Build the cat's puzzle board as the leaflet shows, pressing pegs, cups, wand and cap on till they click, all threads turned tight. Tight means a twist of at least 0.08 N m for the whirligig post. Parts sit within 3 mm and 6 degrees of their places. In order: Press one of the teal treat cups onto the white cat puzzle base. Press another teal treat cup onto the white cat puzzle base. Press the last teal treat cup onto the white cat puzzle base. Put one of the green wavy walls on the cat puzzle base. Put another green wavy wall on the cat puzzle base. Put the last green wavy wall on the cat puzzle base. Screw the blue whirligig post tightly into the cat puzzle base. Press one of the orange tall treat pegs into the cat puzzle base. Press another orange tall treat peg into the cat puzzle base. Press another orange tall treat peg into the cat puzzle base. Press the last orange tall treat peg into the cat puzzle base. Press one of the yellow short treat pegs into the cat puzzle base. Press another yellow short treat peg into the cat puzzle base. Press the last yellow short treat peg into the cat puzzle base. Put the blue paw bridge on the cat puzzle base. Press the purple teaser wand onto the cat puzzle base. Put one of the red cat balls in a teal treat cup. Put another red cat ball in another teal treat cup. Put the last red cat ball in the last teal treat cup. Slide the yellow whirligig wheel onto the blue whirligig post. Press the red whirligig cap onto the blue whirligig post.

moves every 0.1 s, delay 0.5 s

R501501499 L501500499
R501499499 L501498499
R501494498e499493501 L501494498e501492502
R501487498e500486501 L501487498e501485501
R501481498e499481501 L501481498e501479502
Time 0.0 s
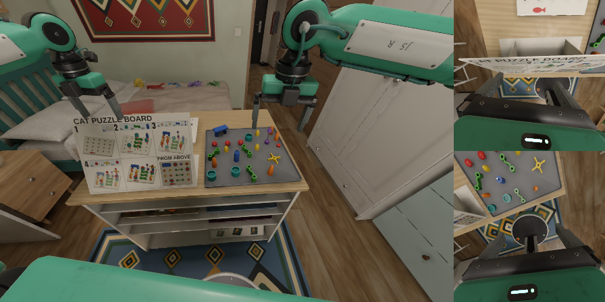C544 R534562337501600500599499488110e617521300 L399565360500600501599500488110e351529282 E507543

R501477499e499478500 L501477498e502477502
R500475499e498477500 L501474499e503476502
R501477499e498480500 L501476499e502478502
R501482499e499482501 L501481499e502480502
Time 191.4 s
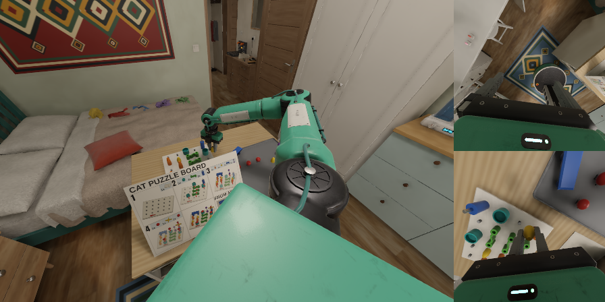C543 R474650409500600500593500464023e557566380 L337565203499600500557500582110e384530124 E445543

R444505479500484500500
R447507480500487501500
R459512484501493501500
R473518490
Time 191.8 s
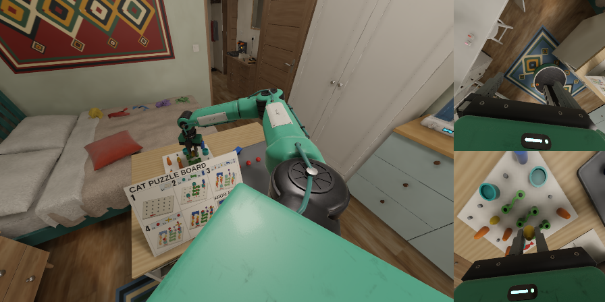C543 R447649400500600500600500498023e535567384 L338564203499600500557500582110e384530124 E445543

R488524495
R498526498
R501520500
R501511501
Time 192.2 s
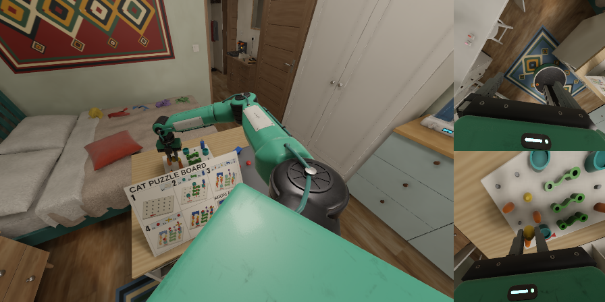C543 R425652392500600500599500517023e514571382 L338565203499600500557500582110e385530124 E445543

R501505500
R501501499
hold
hold
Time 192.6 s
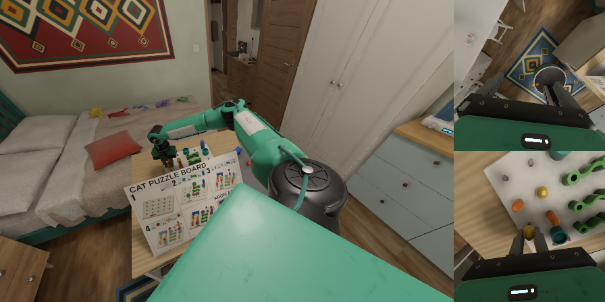C543 R421662391500600500599500517023e508576380 L338564203499600501557500582110e384530124 E445543

hold
hold
R502500500
hold
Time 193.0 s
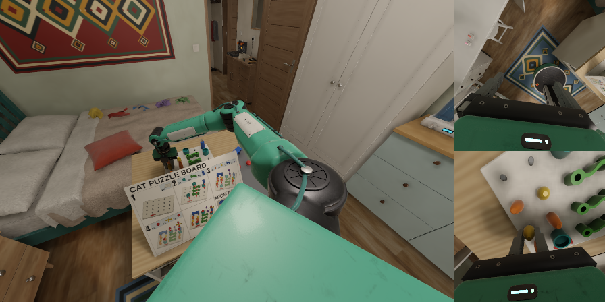C543 R421663391500600501599500517023e508577380 L338564203499600501557500582110e384530124 E445543

hold
R501501500
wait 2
R501502499
R501504499
hold
R500502500
R500502499
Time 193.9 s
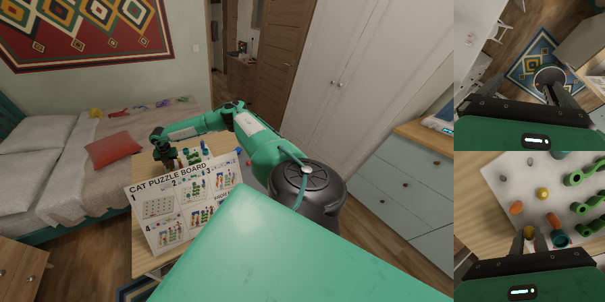C543 R421663391500600501599500517023e509577380 L338565203499600501557500582110e384530124 E445543

R501502499
hold
hold
hold
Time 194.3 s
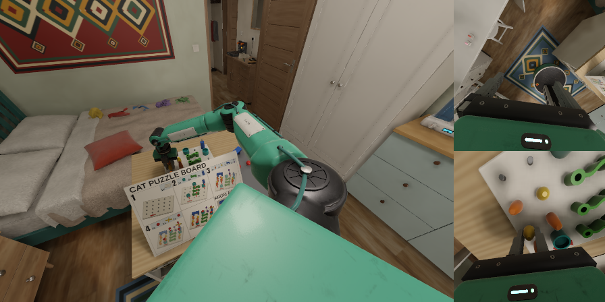C543 R421664391500600501599500517023e508577380 L338565203499600501557500582110e384530124 E445543

R501502499e496499499
R501504499e495499499
R501505499
R502506500
R501506500
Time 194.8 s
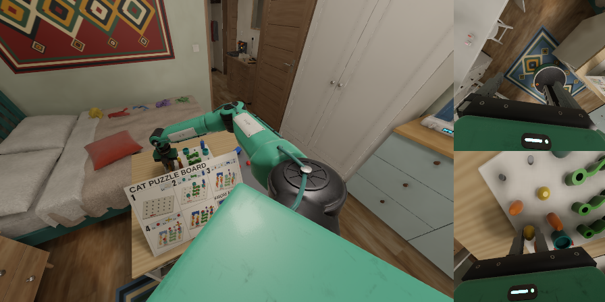C543 R421665391500600501599500517023e508577380 L338564203499600501557500582110e384530124 E445543

R502507499
R502507499
hold
hold
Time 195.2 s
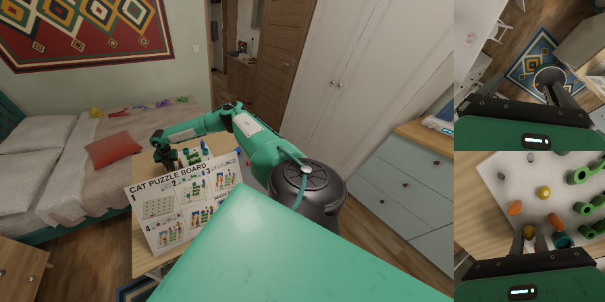C543 R421667391500600501599500517023e508578380 L338565203499600501557500582110e384530124 E445543

R502507499
R502511499
R502514499
R502515500
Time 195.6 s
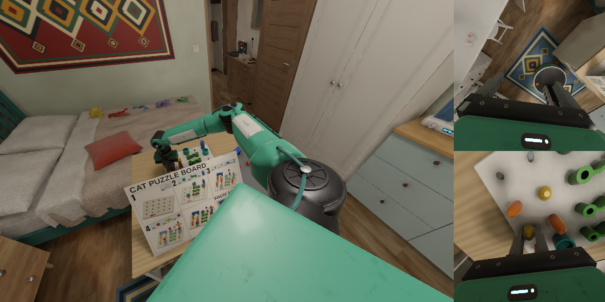C543 R421668391499600501599500517023e507578380 L338565203499600501557500582110e384530124 E445543

hold
hold
hold
R502507499
